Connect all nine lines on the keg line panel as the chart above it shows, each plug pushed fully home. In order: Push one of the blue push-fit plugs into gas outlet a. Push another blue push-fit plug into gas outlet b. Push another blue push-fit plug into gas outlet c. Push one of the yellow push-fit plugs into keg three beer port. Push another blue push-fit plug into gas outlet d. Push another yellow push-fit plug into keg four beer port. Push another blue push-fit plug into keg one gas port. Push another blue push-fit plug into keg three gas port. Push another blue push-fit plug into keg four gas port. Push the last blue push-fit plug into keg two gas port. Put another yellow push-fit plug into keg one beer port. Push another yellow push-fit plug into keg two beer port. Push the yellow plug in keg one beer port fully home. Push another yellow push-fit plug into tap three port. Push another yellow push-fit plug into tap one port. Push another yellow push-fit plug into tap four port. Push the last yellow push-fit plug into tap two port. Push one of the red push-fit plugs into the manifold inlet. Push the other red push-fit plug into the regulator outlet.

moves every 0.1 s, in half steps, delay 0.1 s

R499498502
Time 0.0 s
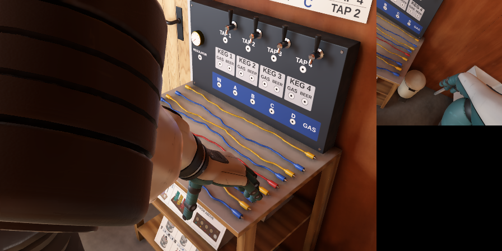C536 R511621357500600500588500548096t515488623i521606624m504606625r487607622l472604602e487522282

Rm500498500
Ri498500500m500481499r500489501l500498501
Ri496500500m500456485r500458494l502476507
Ri495500500m502445462r502437467l506446496
Rm502459456r503449447l507439468
Ri498500500m502482469r502476456l505461455
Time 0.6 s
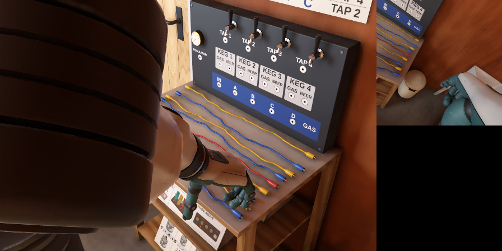C536 R511621357500600500588500548076t515488623i517605624m505553599r488550603l476563606e487522282

Rl501489465
Rm500499494r500500496l500501484
Rt500501500i500499500m500500495r500501496
R499496502t500511501i500489501r500501496l501500497
R499494502t500514501i500488501
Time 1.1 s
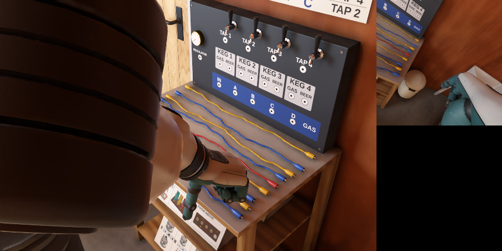C536 R511621357500600500588500548070t515489623i516604624m506544575r490540568l478539561e487522282

R499492504t500514499i499485495
Rt500511493i500486488
Rt500513485i500487483
Rt500510485i501490488
Rt501511489i501490494
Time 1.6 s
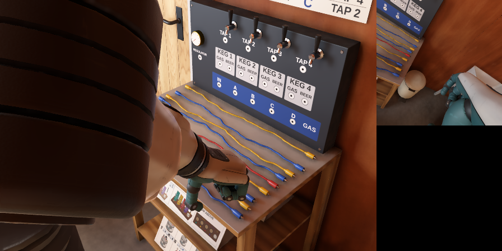C536 R512621357500600500588500548032t516514611i516578609m506544574r490540566l479539560e487521283

Rt501512495i501490499
Ri501495500
Rt501503499i501496500
R497496505t500499500i500498500
Rt500499500
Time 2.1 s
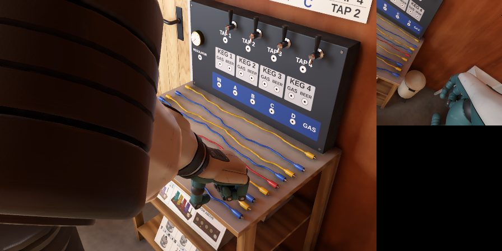C536 R512621357500600500588500548017t517524606i517569608m506544574r490540566l479539560e487521283

Rt500503500
Rt500501499i500498499l500500499
Rt501504499i501495498m500500498r500501498l500500498
Rt500501500i500498500m501500500r500500499l500500499 B501501501
Rt500504499i500497499m500500499r500500498l500500499 B504506509
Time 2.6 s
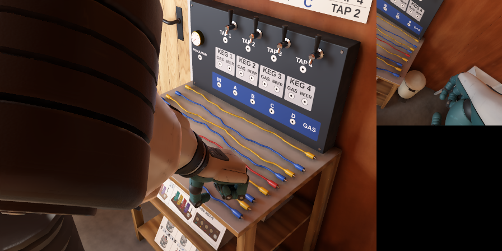C536 R512620358500600500588500548013t517526606i518565607m506544573r490540565l479539559e487521283

Rt500500501i499503501m500500501r500500501l500500501 B509517524
B516528540
Rm500500501 B521539554
Rt500499500i500501500 B525547565
B528553573
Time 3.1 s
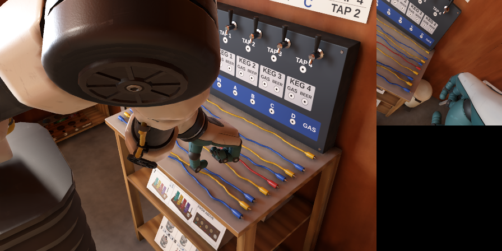C536 R510620392500600500580500560013t517527607i517567608m506543574r490540566l478539560e497519317

B529554575
B528554574
B525550570
B522543561
B518534549
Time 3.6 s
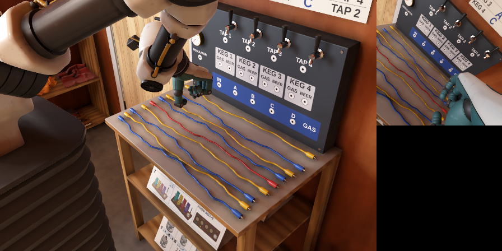C536 R496621448500600500562500578014t517527606i517567608m506543574r490540566l478539560e503521368

B513523533
B506511516
hold
hold
hold
